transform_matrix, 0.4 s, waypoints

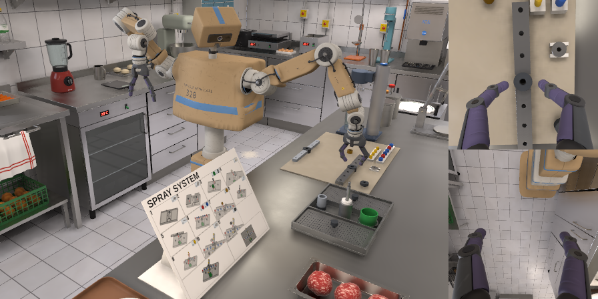R 288 -192 289, 0 0 -100, 0 100 0, 126, tips 0 -74 146, 0 74 147. L -102 671 58, -29 0 -96, 0 100 0, 51, tips 0 34 146, 0 -33 147. Base. Camera 1484 1074 774, -76 -52 -40, -57 82 1
right matrix: -1.000 0.001 -0.002 0.288 0.001 1.000 0.000 -0.192 0.002 0.000 -1.000 0.289; gripper: 0.126; thumb: 0.000 -0.074 0.146; index: 0.000 0.074 0.147
left matrix: -0.956 -0.004 -0.294 -0.102 -0.003 1.000 -0.002 0.671 0.294 -0.001 -0.956 0.058; gripper: 0.051; thumb: 0.000 0.034 0.146; index: 0.000 -0.033 0.147
base: 0.000 0.000 0.000

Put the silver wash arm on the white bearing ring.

right matrix: -1.000 0.001 -0.001 0.288 0.001 1.000 0.000 -0.192 0.001 0.000 -1.000 0.289
left matrix: -0.955 0.005 -0.295 -0.104 0.005 1.000 0.000 0.670 0.295 -0.002 -0.955 0.028; thumb: 0.000 0.035 0.146; index: 0.000 -0.034 0.147
